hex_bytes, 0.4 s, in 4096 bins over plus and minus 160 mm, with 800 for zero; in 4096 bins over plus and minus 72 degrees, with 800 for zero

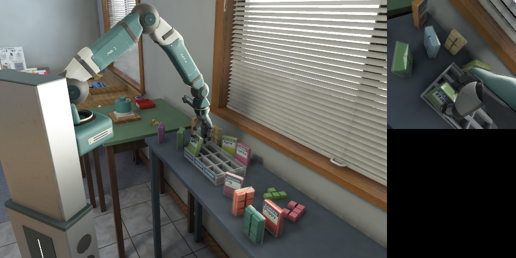R 25 545 1141, -40 88 -25, 75 47 46, 27, tips 16 27 125, 21 70 126, 4 68 125. Base. Camera 643, 1 39 92, 100 -2 0

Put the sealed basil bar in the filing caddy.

8017FF7F08328017FEED57FC8577EF8017B47F28007C2802800800800
